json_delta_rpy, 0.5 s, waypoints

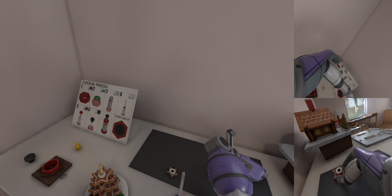R 461 -543 24, 26 -68 -68, -94 -35 0, 17, tips 16 24 124, 16 68 125, 7 43 71, -10 40 63. L 483 240 594, 52 -76 -40, -83 -56 0, 96, tips 15 12 123, 21 -106 124, 4 -106 125, -13 -107 122. Base. Camera 168 -18 549, 88 -18 -44, -20 -98 0

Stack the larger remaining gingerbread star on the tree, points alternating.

{"right": {"position": {"x": 35.8, "y": 39.1, "z": 85.8}, "rotation": {"roll": -0.8, "pitch": -0.3, "yaw": 13.1}, "grip": 0.03, "thumb": {"thumb_x": 0.0, "thumb_y": 6.0, "thumb_z": -1.0}, "index": {"index_x": 0.1, "index_y": -5.9, "index_z": -1.0}, "middle": {"middle_x": 0.0, "middle_y": 0.1, "middle_z": -5.1}, "ring": {"ring_x": 0.0, "ring_y": 1.0, "ring_z": -3.9}}, "left": {"position": {"x": -0.2, "y": 0.1, "z": 0.1}}, "base": {"forward": -0.1, "left": -0.1, "turn_left": 0.0}}
